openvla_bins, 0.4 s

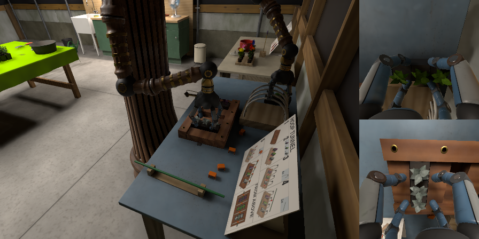R 142 8 1055, 4 81 58, 92 -26 29, 96, tips 0 -58 178, 57 0 179, 0 58 178, -57 0 178. L 624 -150 1259, 5 81 59, 93 -25 28, 72, tips 0 45 178, 44 1 178, -2 -46 178, -46 -1 178. Base. Camera 1510, -4 -81 -58

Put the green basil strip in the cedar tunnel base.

128 98 98 107 114 85 128 128 128 128 128 128 128 128 128 128 128 128 128 114 72 91 128 128 128 74 128 128 128 128 127 128 128 128 128 128 129 128 128 128 128
